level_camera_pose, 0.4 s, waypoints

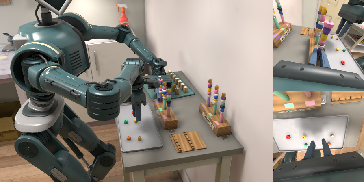R -32 599 924, 1 100 0, 30 0 -95, 23. L 75 612 1083, 0 34 -94, -100 0 0, 11. Base. Camera 1478, -3 47 88, 100 6 0
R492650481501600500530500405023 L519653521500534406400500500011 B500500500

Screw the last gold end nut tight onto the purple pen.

R494659466500600500542500409023 L519653521500534406400500500000
